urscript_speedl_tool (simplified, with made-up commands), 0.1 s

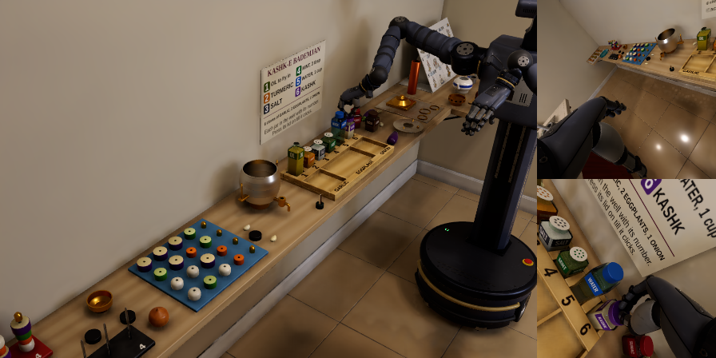R 349 1059 2198, 5 98 18, -96 -1 28, 3, tips 15 38 123, 23 54 123, 6 60 125, -10 40 66, -21 39 59. L 675 824 1641, 0 100 0, 86 0 51, 96, tips 15 12 123, 21 -106 124, 4 -106 125, -13 -107 122, -28 -104 102. Base. Camera 1192, 1 53 85, 100 -1 0

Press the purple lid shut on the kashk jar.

right: speedl(in_tool([0.005, -0.001, 0.023, 0.00, 0.00, 0.00]), a=5)
right: rq_move(218)
right: set_thumb([0.000, 0.000, 0.000])
right: set_index([0.005, 0.011, 0.004])
right: set_middle([0.000, 0.000, 0.000])
right: set_ring([0.000, 0.000, 0.000])
right: set_little([0.000, 0.000, 0.000])
left: speedl(in_tool([0.000, 0.000, 0.000, 0.00, 0.00, 0.00]), a=5)
left: rq_move(0)
left: set_thumb([0.000, 0.000, 0.000])
left: set_index([0.000, 0.000, 0.000])
left: set_middle([0.000, 0.000, 0.000])
left: set_ring([0.000, 0.000, 0.000])
left: set_little([0.000, 0.000, 0.000])
set_base([0.000, 0.000, 0.00])
